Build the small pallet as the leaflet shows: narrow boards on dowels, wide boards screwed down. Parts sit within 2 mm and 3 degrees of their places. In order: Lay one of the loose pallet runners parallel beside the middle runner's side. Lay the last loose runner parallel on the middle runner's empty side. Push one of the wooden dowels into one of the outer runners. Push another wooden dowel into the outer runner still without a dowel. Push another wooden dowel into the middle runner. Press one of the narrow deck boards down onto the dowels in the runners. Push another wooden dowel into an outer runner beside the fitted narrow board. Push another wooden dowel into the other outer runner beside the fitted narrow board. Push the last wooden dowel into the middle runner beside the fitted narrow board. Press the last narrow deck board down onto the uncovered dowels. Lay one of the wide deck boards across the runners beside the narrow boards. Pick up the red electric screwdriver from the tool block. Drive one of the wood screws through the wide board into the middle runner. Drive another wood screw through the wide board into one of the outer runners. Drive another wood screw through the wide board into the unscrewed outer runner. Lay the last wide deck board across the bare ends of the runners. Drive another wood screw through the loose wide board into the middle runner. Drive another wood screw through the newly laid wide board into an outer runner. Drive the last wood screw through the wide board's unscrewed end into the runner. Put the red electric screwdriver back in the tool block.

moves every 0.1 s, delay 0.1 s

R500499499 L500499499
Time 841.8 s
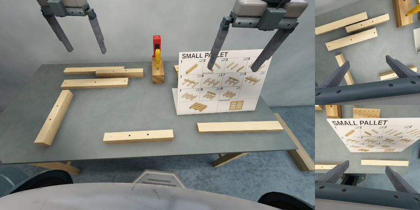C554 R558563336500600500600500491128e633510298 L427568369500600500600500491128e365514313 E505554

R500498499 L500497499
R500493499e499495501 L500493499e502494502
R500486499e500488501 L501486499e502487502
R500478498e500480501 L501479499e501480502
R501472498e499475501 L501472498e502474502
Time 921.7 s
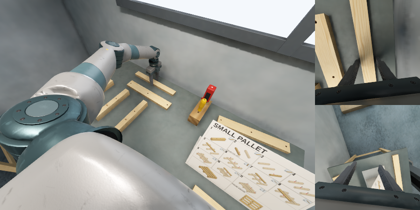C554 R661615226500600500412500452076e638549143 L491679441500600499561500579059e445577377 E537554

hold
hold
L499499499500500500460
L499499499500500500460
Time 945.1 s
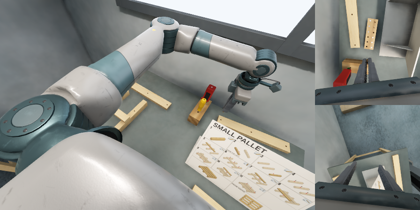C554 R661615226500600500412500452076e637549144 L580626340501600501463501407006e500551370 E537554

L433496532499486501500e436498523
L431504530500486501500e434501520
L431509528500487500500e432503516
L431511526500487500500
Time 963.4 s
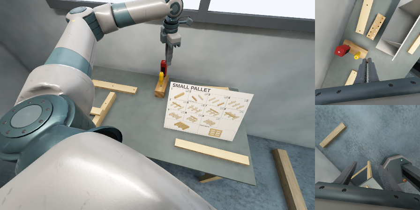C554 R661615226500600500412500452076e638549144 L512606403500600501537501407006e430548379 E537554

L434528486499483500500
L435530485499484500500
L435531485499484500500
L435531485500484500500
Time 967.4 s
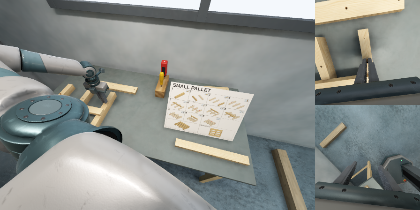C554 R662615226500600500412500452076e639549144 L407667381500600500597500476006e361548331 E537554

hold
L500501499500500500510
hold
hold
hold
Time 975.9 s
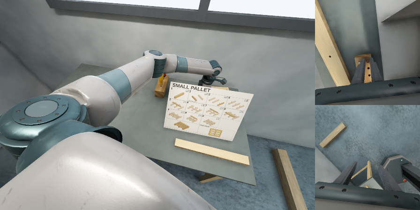C554 R661615226500600500412500452076e637549144 L572672390500600500477500403011e492582368 E537554

hold
L499497500
L499484500e501490503
L498469500e498481507
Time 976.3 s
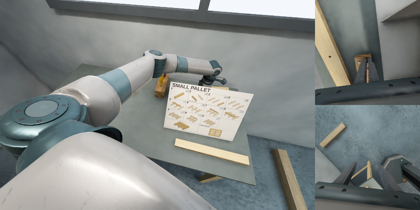C554 R661615226500600500412500452076e637549144 L572672389500600500477500403006e492582368 E537554

L496457501
L492452502500499500500
L480451506499495500500
L467452511499492500500
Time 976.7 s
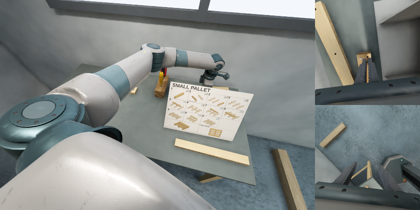C554 R661615226500600500412500452076e637549144 L571661390500600501477501403006e489575371 E537554

L455453515499489500500
L448454517500488500500
L445454517500487500500e449475515
L445454517499487500500e449474512
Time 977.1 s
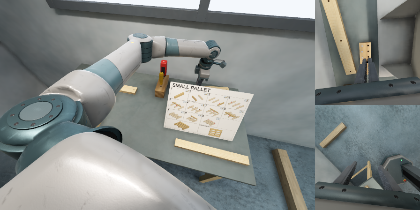C554 R661615226500600500412500452076e637549143 L559645394500600501487501401006e476567377 E537554

L445454518499486500500e450475509
L445454518499486501500e451476506
L445454518500487501500e453476504
L444454518500487501500
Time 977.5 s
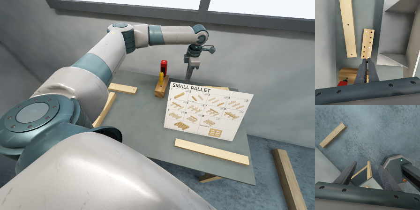C554 R661616226500600500412500452076e638549143 L542631400501600501502501400006e458559381 E537554

L444454518500487500500
L444455518499486500500
L443456517499486500500
L442459516499486500500
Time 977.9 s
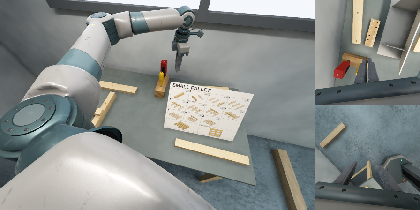C554 R661615226500600500412500452076e638549143 L525616406500600501517501401006e443552381 E537554

L438469512500486501500
L433481507500486501500e447492488
L431497500500486501500e442498484
L430510495500486500500e440504481
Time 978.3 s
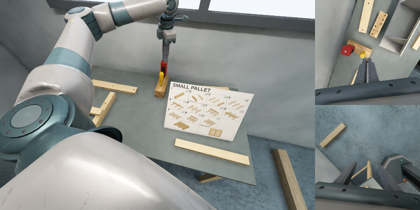C554 R661615226500600500412500452076e638549143 L506605410500600500533500405006e427548378 E537554

L431520492499486500500e441508478
L431523490499486500500e442508475
L432525490499486500500
L432525489500486500500
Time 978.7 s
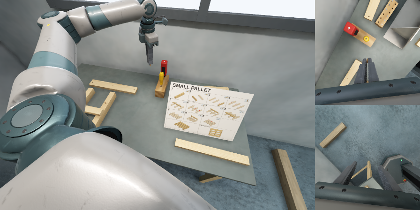C554 R661615226500600500412500452076e638549144 L486609409500600500545500411006e407549371 E537554

L432525489500487500500
L432525489500487500500
L432524489500487500500
L432524489500486501500
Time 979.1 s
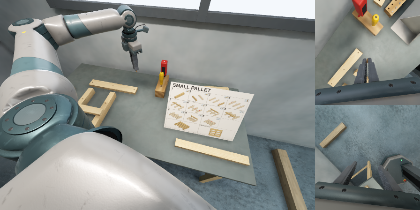C554 R661615226500600500412500452076e638549144 L465617406500600500558500419006e389551361 E537554

L432525489500487501500
L433525489500487500500
L433525489500487500500
L432524489500486500500
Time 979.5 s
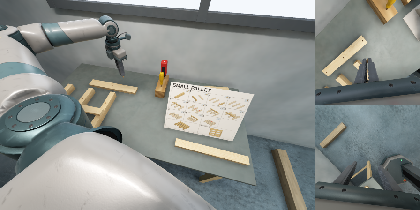C554 R661615226500600500412500452076e638549144 L440627402500600500571500430006e375551348 E537554

L432524489500486500500
L432524489500486500500
L432525489500487500500e476495467
L432524490500487500500
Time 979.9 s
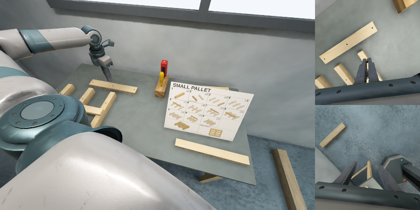C554 R662615226500600500412500452076e639549144 L421634400500600500580500440006e365549336 E537554

L432525490500487501500
L432524489501486501500
L432525489501487501500
L432524489501487500500
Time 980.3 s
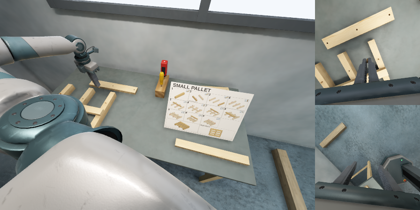C554 R662615226500600500412500452076e639549144 L397643396500600499589500454006e359547326 E537554

L432524489500487500500e491498482
L434524490500487500500e493500485
L442525491500488501500e496503492
L453526492501490501500
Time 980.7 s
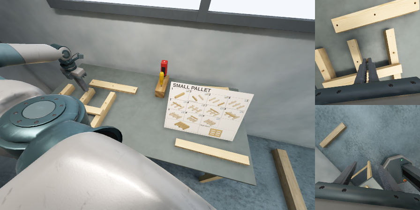C554 R662615226500600500412500452076e639549144 L375652393501600500595499468006e356546320 E537554

L470519495
L484510497
hold
hold
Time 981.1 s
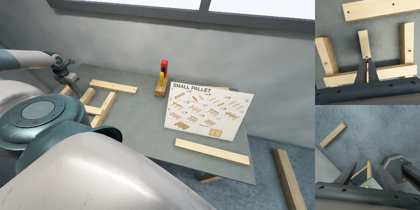C554 R662615226500600500412500452076e639549144 L364658391500600500597500476006e355547319 E537554

hold
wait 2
L501499498
hold
L501499498
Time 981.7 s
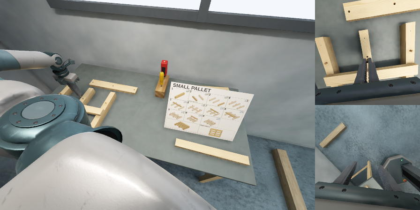C554 R662615226500600500412500452076e639549144 L363659391500600500597500476006e355547319 E537554

hold
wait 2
L499510500
L499519500
L499522501
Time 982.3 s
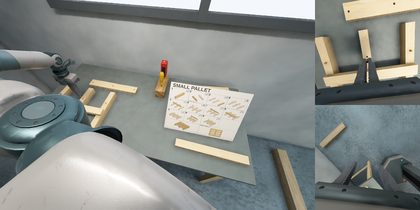C554 R662615226500600500412500452076e639549144 L363659391500600500597500476006e355547319 E537554

L499517501500500500500
L499512500
L500509499
hold
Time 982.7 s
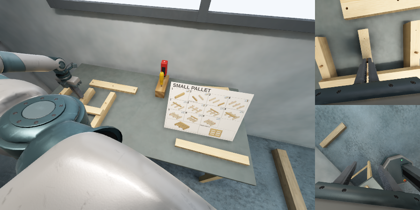C554 R662615226500600500412500452076e639549144 L363666391500600500597500476006e357548323 E537554

L500503499
hold
hold
hold
L500501499500500500510
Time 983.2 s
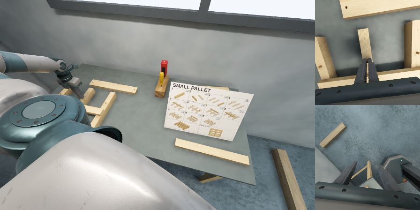C554 R662615226500600500412500452076e639549144 L363667392500600500597500476006e357549324 E537554

hold
hold
hold
L500494498
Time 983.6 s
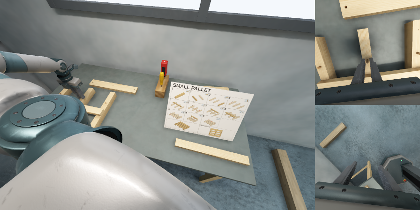C554 R662615226500600500412500452076e639549144 L363668391500600500597500476016e358549324 E537554

L500486499
L496483500
L490486502
L488494502
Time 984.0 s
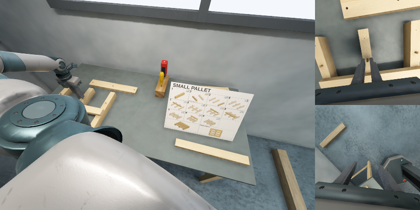C554 R662615226500600500412500452076e639549144 L363665391499600500597501476016e357548322 E537554

L491502502
L495508501
L499513500
L500517499
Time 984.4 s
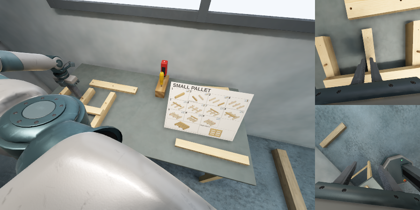C554 R662615226500600500412500452076e639549144 L360664392500600500597500476016e357548323 E537554

L500521499500500500500
L499521499
L499518499
hold
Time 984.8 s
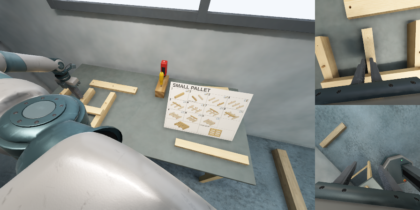C554 R662616227500600500412500452076e638549145 L359667393500600501597500476016e357549326 E537554

hold
hold
L500498499
L503483497499501501500e492498485
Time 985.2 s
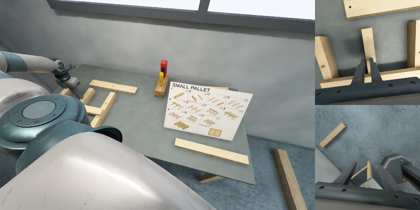C554 R661616227500600500412500452076e638549146 L359667394501600501597500476016e357549326 E537554

L519475491500505501500e490492479
L536473482500509500500e489491477
L552480474500512500500e492490482
L561489470500514500500e495492488
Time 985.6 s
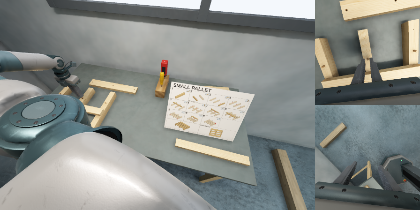C554 R662615226500600500412500452076e639549144 L365662390500600500596500472016e356547319 E537554

L565495471500516500500e498494495
L565498471500516500500e500497500
L566499470500516499500e503499506
L566499469500516499500e504501509
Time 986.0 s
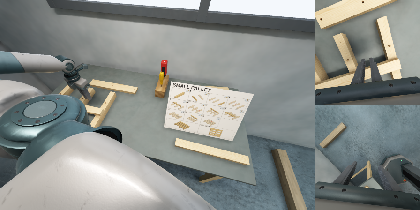C554 R662615226500600500412500452076e639549145 L385659381499600500590501457016e354545317 E537554

L566498469499516499500e507503515
L566498469499516499500e509505519
L566498470500516499500e513508524
L566499470500516499500e515510528
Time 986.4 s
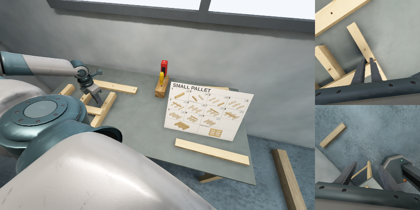C554 R662615226500600500412500452076e639549144 L406659372499600500581501441016e356546321 E537554

L566499470500516500500e518512533
L566499469500516500500
L566499469500516500500
L566498469499516499500
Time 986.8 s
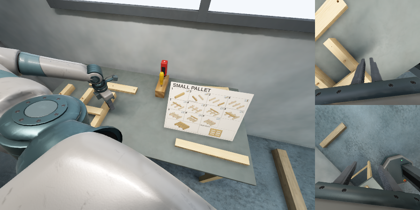C554 R662615226500600500412500452076e639549144 L428659362499600501569501428016e361549331 E537554

L566498470499516499500
L565499470499516499500
L565499470500516500500
L566499469500516500500e558524553
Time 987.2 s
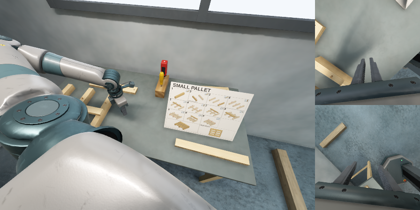C554 R662615226500600500412500452076e639549144 L446659354499600500557501418016e373555346 E537554

L566499469500516499500e567522552
L566498470500516499500e573522549
L565498470500516499500
L565498470500516500500
